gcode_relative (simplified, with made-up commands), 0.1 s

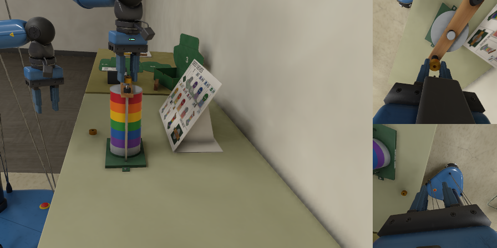R 389 -113 163, 0 0 -100, -50 -87 0, 38. L 629 -58 285, 0 0 -100, 63 78 0, 28. Base. Camera 1046 -815 513, -27 88 -38, 94 33 9

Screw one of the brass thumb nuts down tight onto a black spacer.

T2 G91 G1 X0.1 Y0.0 Z-3.2 A0.0 B0.0 C0.0 S0.0
